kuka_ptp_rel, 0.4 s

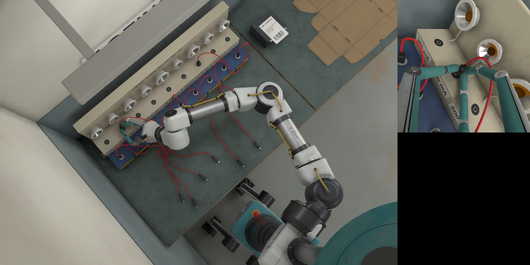R joints 91 29 -80 90 -138 52 -49, 806 57 125, 78 34 -53, 47 -87 13, 4, tips 0 -16 197, 2 3 198, -4 3 199. Torso joints 231. Base. Camera 381 68 1525, 12 -13 -98, -76 -64 0

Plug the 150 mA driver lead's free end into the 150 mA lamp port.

PTP_REL {A1 -0.36, A2 -0.01, A3 -0.10, A4 -0.28, A5 -0.26, A6 -0.40, A7 -0.03}
GRIP(78.8)
SET_thumb({thumb_x 0.0, thumb_y 12.9, thumb_z -8.0})
SET_index({index_x -13.5, index_y -7.8, index_z -15.8})
SET_middle({middle_x 13.2, middle_y -6.7, middle_z -15.9})
